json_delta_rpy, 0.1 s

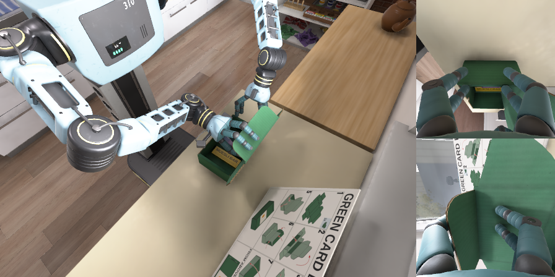R 550 2 921, 99 2 -14, -14 0 -99, 43, tips 18 -35 131, 19 24 130, -19 25 130, -19 -36 130. L 456 170 818, 0 -44 -90, 100 1 0, 59, tips 19 37 131, 19 -37 131, -19 -38 131, -19 38 131. Base. Camera 660 -281 1443, -36 39 -85, 78 62 -5

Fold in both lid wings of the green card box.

{"right": {"position": {"x": -7.8, "y": 0.1, "z": 5.5}, "rotation": {"roll": 0.0, "pitch": 3.6, "yaw": 0.1}, "grip": 0.26, "thumb": {"thumb_x": 0.0, "thumb_y": -1.4, "thumb_z": 0.1}, "index": {"index_x": 0.0, "index_y": 3.6, "index_z": 0.9}, "middle": {"middle_x": 0.0, "middle_y": 3.9, "middle_z": 0.9}, "ring": {"ring_x": 0.0, "ring_y": -2.3, "ring_z": 0.1}}, "left": {"grip": 0.53, "ring": {"ring_x": 0.0, "ring_y": 1.1, "ring_z": 0.0}}}
